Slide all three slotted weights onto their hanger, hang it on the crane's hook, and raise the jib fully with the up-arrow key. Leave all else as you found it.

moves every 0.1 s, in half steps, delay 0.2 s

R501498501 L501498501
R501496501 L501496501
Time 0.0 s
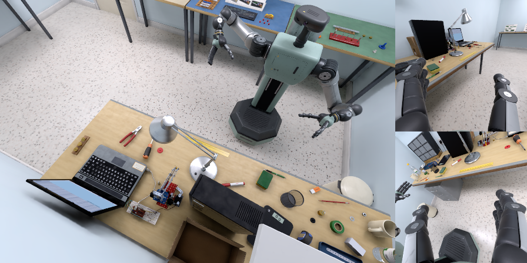C562 R538700490511550414408538510126t500425645i523574647m500574647r477574647e566703610 L668725387404506473474514596126t500576645i523426647m500426647r477426647e763770454

R501490501e500492500 L501490501e500492500
R501484501e500484500 L501484501e499484501
R501476501e501476501 L501476501e499476501
R501468501e501468501 L501468501e500468500
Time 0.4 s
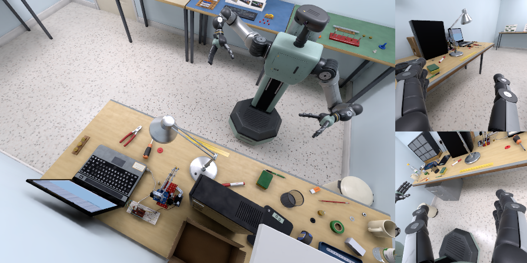C562 R538699490511550414408538510126t500425645i523574647m500574647r477574647e565702610 L668724387404507473474514595126t500576645i523426647m500426647r477426647e763770454

R501460501e500462500 L501460501e501462499
R501454501e499458499 L501454501e501458496
R501450501e497458497 L500450500e501456493
R501452501e497458497 L500452500e501456496
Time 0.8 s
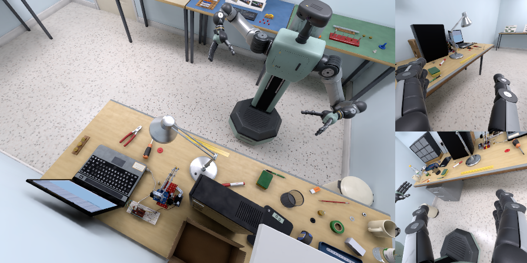C562 R538691490511550414408538510126t500425645i523574647m500574647r477574647e565695610 L668716387404507473474514596126t500576645i523426647m500426647r477426647e763763454

R501454501e499458499 L501456501e500458500
R501456501e500458500 L501458501e500458503
R501454501e500456500 L501454501e500456500
R501456501e500456500 L501456501e500456500
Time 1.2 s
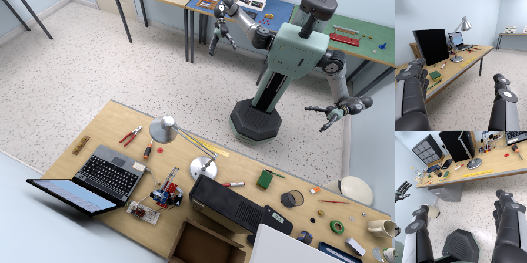C562 R538681490511550414408538510126t500425645i523574647m500574647r477574647e565686610 L668706387404507473474514595126t500576645i523426647m500426647r477426647e764754453

R501456501e500456500 L501456501e500458500
R501458501e501458501 L501458501e499460501
R501456501e500458500 L501456501e500458500
R501458501e500460500 L501458501e500460503
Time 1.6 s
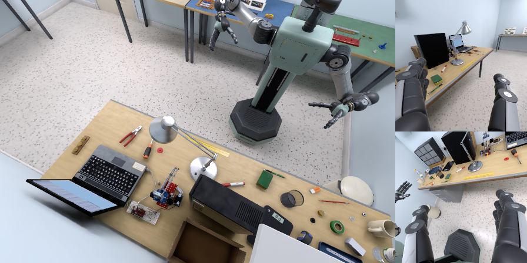C562 R538671490511550414408538510126t500425645i523574647m500574647r477574647e565677610 L668696387404507473474514596126t500576645i523426647m500426647r477426647e764744453

R501456501e500458500 L501456501e500458500
R501458501e501458501 L501460501e501460501
R501460501e500460500 L501460501e501460501
R501460501e500460500 L501460501e499460501
